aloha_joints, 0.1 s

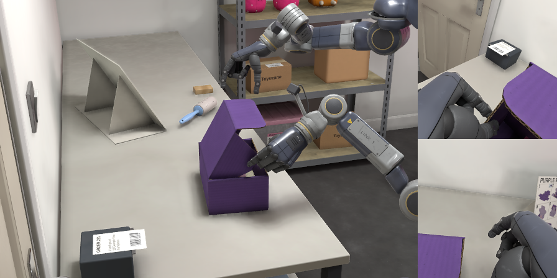R joints 42 82 -67 109 47 -91 84, 542 -139 256, 23 28 -93, 92 -39 11, 55, tips 15 -1 125, 15 94 125, 6 43 74, -10 40 66, -22 39 60. L joints 19 24 -52 110 -25 -84 108, 554 105 140, 67 -38 -63, -50 -87 -1, 0, tips 16 -38 124, 16 -53 126, 6 -45 62, -10 -43 56, -22 -42 51. Torso joints 558. Base. Camera 818 1370 792, -11 -90 -41, -99 13 -3
[0.328, 0.411, -0.903, 1.927, -0.444, -1.457, 1.892, 0.00, 0.016, -0.038, 0.124, 0.016, -0.053, 0.126, 0.006, -0.045, 0.062, -0.010, -0.043, 0.056, -0.022, -0.042, 0.051, 0.728, 1.429, -1.163, 1.901, 0.826, -1.590, 1.468, 0.57, 0.015, -0.001, 0.125, 0.015, 0.094, 0.125, 0.006, 0.043, 0.074, -0.010, 0.040, 0.066, -0.022, 0.039, 0.060, 0.558, 0.000, 0.000, 0.000]

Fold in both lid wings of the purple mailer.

[0.331, 0.407, -0.903, 1.920, -0.428, -1.453, 1.884, 0.00, 0.014, -0.056, 0.117, 0.020, -0.033, 0.118, 0.006, -0.045, 0.062, -0.010, -0.043, 0.056, -0.022, -0.042, 0.051, 0.621, 1.516, -1.148, 1.778, 0.907, -1.604, 1.345, 0.57, 0.015, -0.001, 0.125, 0.015, 0.095, 0.125, 0.006, 0.044, 0.073, -0.010, 0.040, 0.066, -0.021, 0.039, 0.060, 0.559, 0.000, 0.000, 0.000]
